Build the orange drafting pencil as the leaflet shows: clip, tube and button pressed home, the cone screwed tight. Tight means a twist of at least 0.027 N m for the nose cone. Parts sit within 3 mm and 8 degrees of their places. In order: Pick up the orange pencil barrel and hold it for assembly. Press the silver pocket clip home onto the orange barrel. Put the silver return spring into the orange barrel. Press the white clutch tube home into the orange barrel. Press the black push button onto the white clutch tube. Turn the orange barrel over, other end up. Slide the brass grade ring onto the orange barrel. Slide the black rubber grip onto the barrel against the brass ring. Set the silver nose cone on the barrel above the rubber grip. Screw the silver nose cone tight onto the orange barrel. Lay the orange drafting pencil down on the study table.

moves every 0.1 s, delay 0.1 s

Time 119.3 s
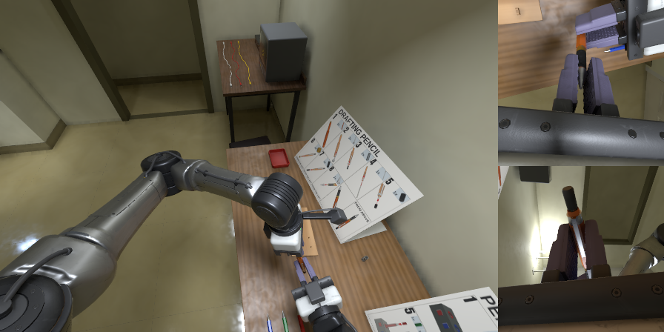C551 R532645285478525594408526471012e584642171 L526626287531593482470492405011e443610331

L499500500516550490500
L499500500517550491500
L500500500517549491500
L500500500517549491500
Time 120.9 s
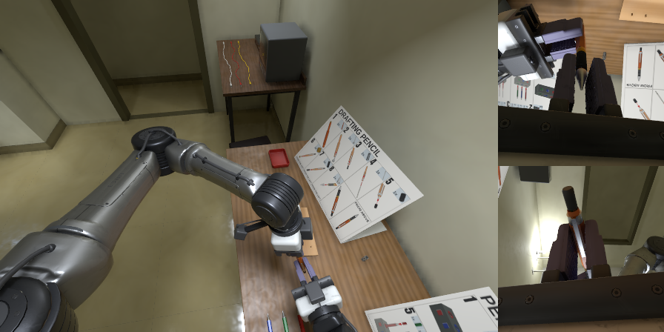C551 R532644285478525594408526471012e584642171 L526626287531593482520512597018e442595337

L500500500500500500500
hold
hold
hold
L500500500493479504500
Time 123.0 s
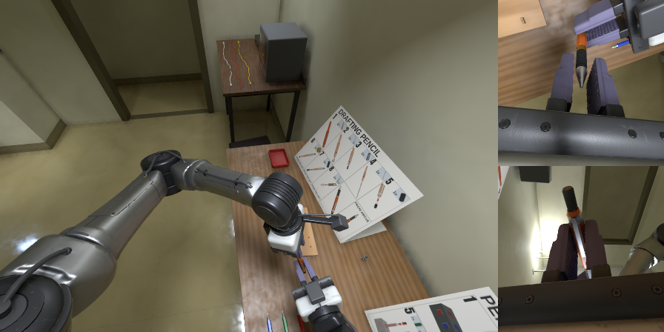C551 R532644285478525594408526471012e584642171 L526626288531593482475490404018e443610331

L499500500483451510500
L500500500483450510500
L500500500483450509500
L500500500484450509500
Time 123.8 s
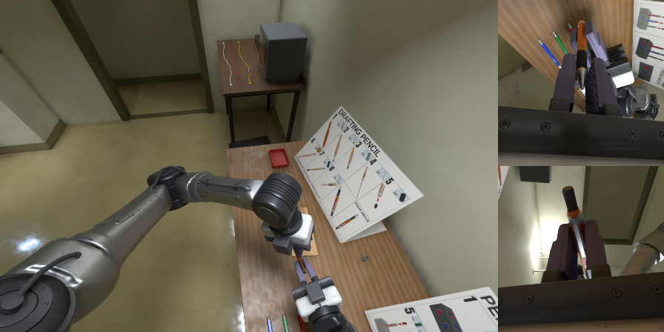C551 R532645285478525594408525471012e584642171 L526626287531593482587464466014e445620326

hold
L500500500500500500500
hold
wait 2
L500500501507521496500
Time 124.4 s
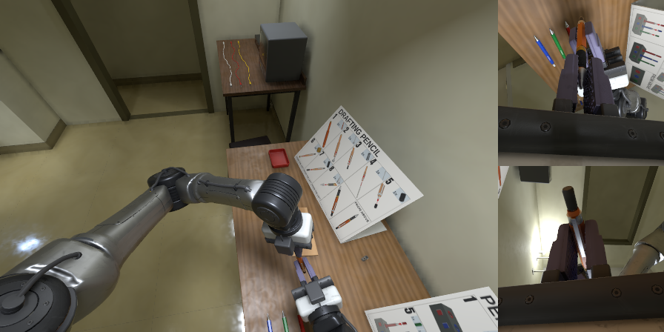C551 R532645285478525594408526471012e584642172 L526626287532593482590465474010e446621325

L500500500515542492500
L499500501517549491500
L499500500517550491500
L500500500517550491500
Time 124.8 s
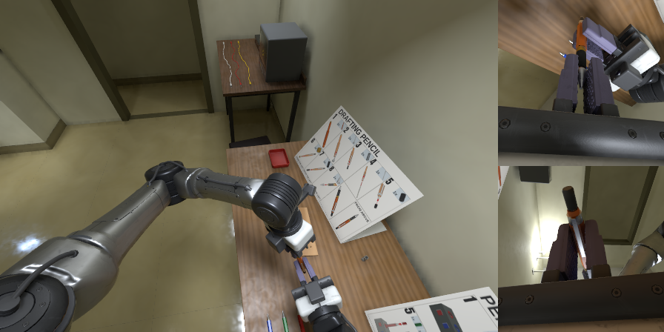C551 R532645285478526594408526471012e584642172 L526626287532593482554467422010e444617328

L500500500517550491500
L500500500517549491500
L500500500517550490500
L500500500516550490500
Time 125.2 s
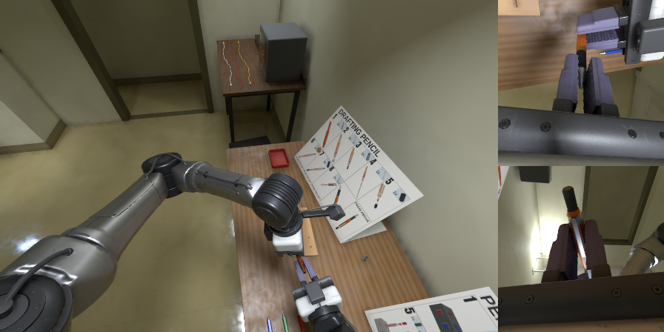C551 R532645285478525594408526471012e584642171 L526626287532593483480489403010e444612330

L499500500516550491500
L499500500517550491500
L500500500517550490500
L500500500517550491500
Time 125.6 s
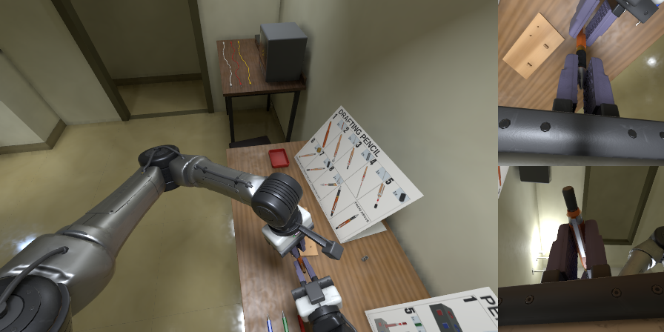C551 R532645285478525594408526471012e584642171 L526626287532593482418517445010e443607333

L500500500517549491500
L500500500516549491500
L499500500517550491500
L499500500517550490500
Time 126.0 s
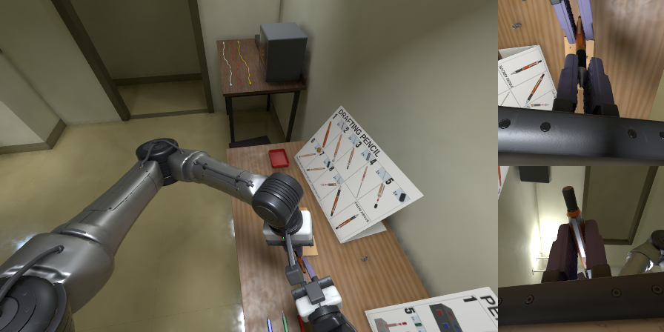C551 R532645285478525594408526471012e584642171 L526626288531593482409535521010e442603334

L499500500517550490500
L500500500517550491500
L500500500517550491500
L500500500517550491500
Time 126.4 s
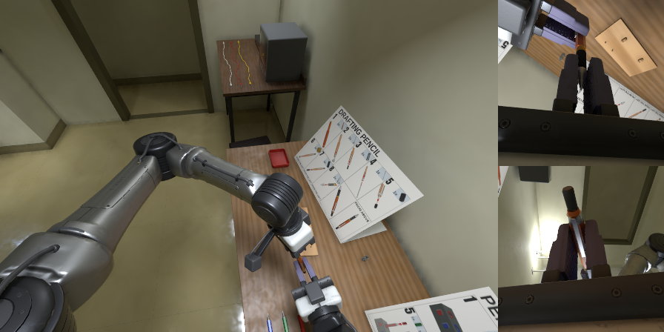C551 R532645285478525594408526471012e584642171 L526626287532593482457531585010e442599336

L499500500516547491514
L499500500512535494507
L499500500507521497500
L500500500503509498500
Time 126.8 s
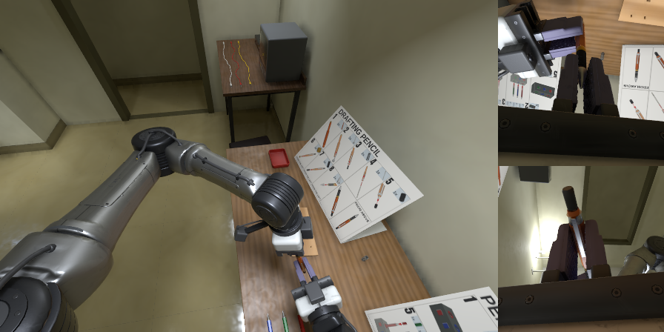C551 R532645285477525594408526471012e584642172 L526626287531593482517513598010e442596337

L500500500501502499500
L500500500
hold
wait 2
L500500500493479504500
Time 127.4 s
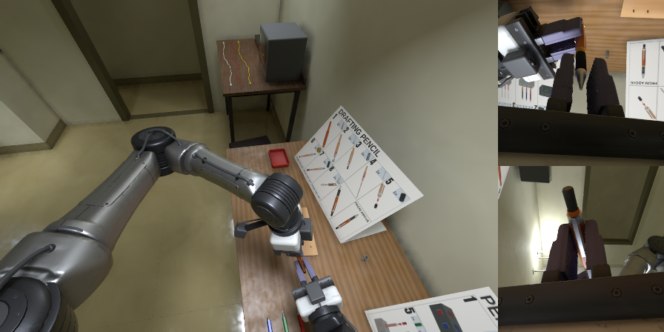C551 R532644285478525594408525471012e584642171 L526626287531593482522511597017e442596337

L500500500486458508500
L500500500483451510500
L500500500483450510500e501505498
L500500500483450510500
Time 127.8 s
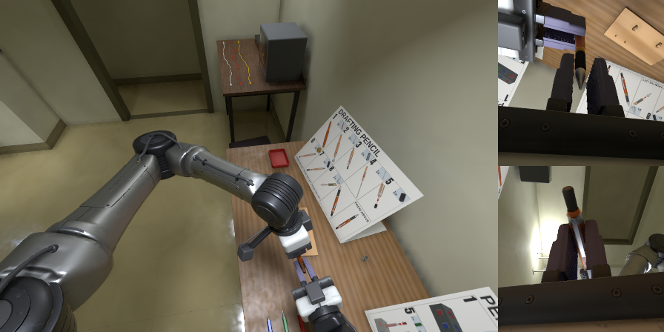C551 R532644285478525594408525471012e584642171 L526626287531593482462530588017e442598336

L500500500483451509500
L500500500484450509500
L500500500484450510500
L500500500483450510500
